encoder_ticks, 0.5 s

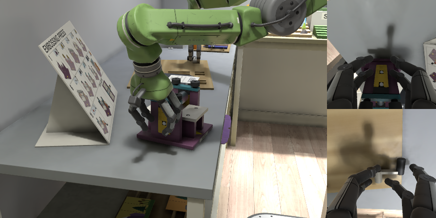R joints 38 24 31 27 149 99 -163, 493 -517 834, -1 0 -100, 8 -100 0, 65, tips 19 -8 147, 18 72 147, -18 15 147, -18 -32 146. L joints 28 -1 50 43 146 131 -88, 464 341 872, -7 -29 -96, 97 -24 0, 38, tips 18 27 146, 18 -27 147, -18 -27 147, -18 28 147. Torso joints 800. Base. Camera 276 1134 1229, 20 -91 -36, -98 -22 0
2478,2317,2405,2353,3748,3175,197,65,19,-8,147,18,72,147,-18,15,147,-18,-32,146,2370,2035,2620,2543,3704,3535,1051,38,18,27,146,18,-27,147,-18,-27,147,-18,28,147,800,0,0,2048

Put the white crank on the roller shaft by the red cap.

2479,2323,2386,2351,3758,3152,206,64,19,-8,146,18,73,146,-18,15,146,-18,-31,146,2370,2035,2620,2543,3704,3535,1051,39,18,27,147,18,-27,147,-18,-27,147,-18,27,146,800,0,0,2048
